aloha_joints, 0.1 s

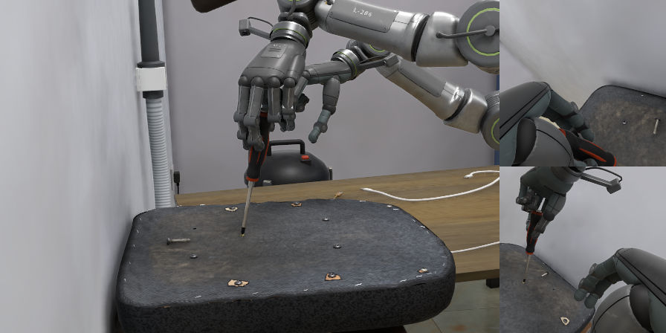R joints 48 12 81 48 -67 -18, 828 -83 374, 27 41 -87, 70 54 47, 44, tips 18 24 148, 28 86 149, 8 86 149, -12 48 79, -26 47 71. L joints 82 1 29 -29 -103 86, 874 165 407, 8 8 -99, -26 -96 -9, 20, tips 16 -36 147, 28 -73 149, 7 -76 149, -12 -51 67, -26 -50 61. Torso joints 480. Camera 677 1450 672, 16 -96 -23, -99 -15 -4
[1.432, 0.012, 0.498, -0.506, -1.793, 1.497, 0.18, 0.016, -0.036, 0.147, 0.028, -0.073, 0.149, 0.007, -0.076, 0.149, -0.012, -0.051, 0.067, -0.026, -0.050, 0.061, 0.834, 0.209, 1.408, 0.837, -1.175, -0.317, 0.39, 0.018, 0.024, 0.148, 0.028, 0.086, 0.149, 0.008, 0.086, 0.149, -0.012, 0.048, 0.079, -0.026, 0.047, 0.071, 0.480]

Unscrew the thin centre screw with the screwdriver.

[1.390, 0.016, 0.580, -0.504, -1.793, 1.420, 0.05, 0.024, -0.059, 0.140, 0.026, -0.061, 0.145, 0.006, -0.064, 0.144, -0.012, -0.051, 0.067, -0.026, -0.050, 0.060, 0.835, 0.209, 1.406, 0.837, -1.175, -0.317, 0.39, 0.018, 0.024, 0.148, 0.028, 0.086, 0.149, 0.008, 0.087, 0.148, -0.012, 0.048, 0.078, -0.025, 0.047, 0.071, 0.480]
